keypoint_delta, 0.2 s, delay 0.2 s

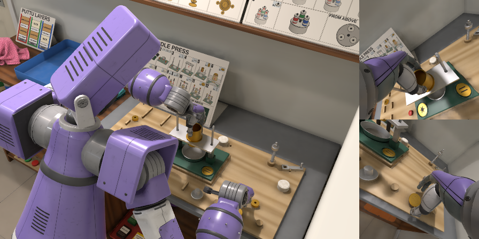R 199 1048 759, 0 100 -1, 52 1 85, 63, tips 15 8 125, 23 86 125, 6 86 125, -10 40 66. L 62 924 1022, -1 100 -1, -52 -1 -85, 45, tips 15 -16 124, 25 -75 125, 7 -76 125, -10 -43 56. Base. Camera 1100, 0 65 76, 100 -1 0

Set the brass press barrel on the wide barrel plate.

R499504499505500507500498498t500503500i500496500m500496500r500500500 L500499500507501512492500487t501480496i498510498m500511497r500500500 B500500500
